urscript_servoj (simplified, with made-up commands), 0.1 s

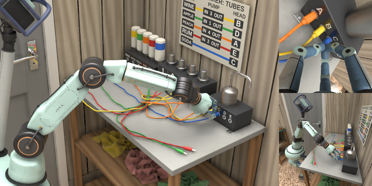R joints 34 25 71 51 40 -1, 682 -302 64, 73 0 -68, 34 -87 36, 1, tips 0 -10 146, 6 4 146, -8 3 147. Torso joints 25. Base. Camera -454 -1343 975, 51 71 -48, 82 -58 1
servoj([0.5963, 0.4329, 1.2353, 0.8828, 0.6971, -0.0150])
rq_move(253)
set_thumb([0.000, -0.010, 0.146])
set_index([0.006, 0.004, 0.146])
set_middle([-0.008, 0.003, 0.147])
set_torso([0.025])
set_base([0.000, 0.000, 0.0000])

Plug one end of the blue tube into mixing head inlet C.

servoj([0.6063, 0.4094, 1.2602, 0.8903, 0.7043, -0.0261])
rq_move(208)
set_thumb([0.000, -0.021, 0.146])
set_index([0.018, 0.011, 0.146])
set_middle([-0.018, 0.011, 0.147])
